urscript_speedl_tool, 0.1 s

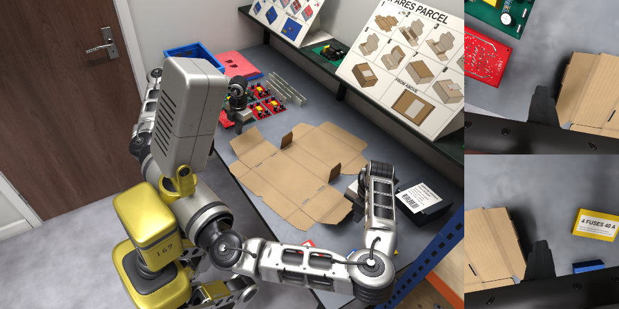R 360 830 531, 0 100 0, 65 1 -76, 0. L 3 831 944, 0 100 0, 65 0 -76, 0. Base. Camera 876, -2 71 70, 100 3 0

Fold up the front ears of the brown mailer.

speedl(in_tool([-0.192, 0.034, 0.004, 0.00, 0.00, 0.00]), a=5) # right
rq_move(253) # right
speedl(in_tool([-0.193, -0.029, 0.006, 0.00, 0.00, 0.00]), a=5) # left
rq_move(255) # left
set_base([0.000, 0.000, 0.00])
